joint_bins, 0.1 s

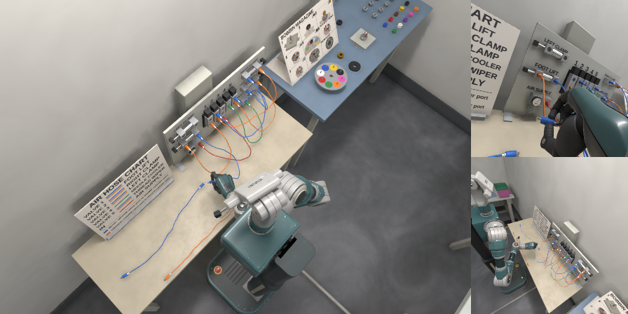R joints -18 33 -49 126 -68 -72 102, 366 -107 132, 65 0 -76, 69 -42 59, 1, tips 17 35 106, 19 57 107, 6 45 63, -10 42 56, -22 42 51. Torso joints 783. Base. Camera -30 269 1702, 23 -31 -92, -73 -68 4

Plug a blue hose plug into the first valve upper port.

128 127 140 132 134 119 133 0 128 128 128 128 128 128 128 128 128 128 128 128 128 128 128 128 128 128 128
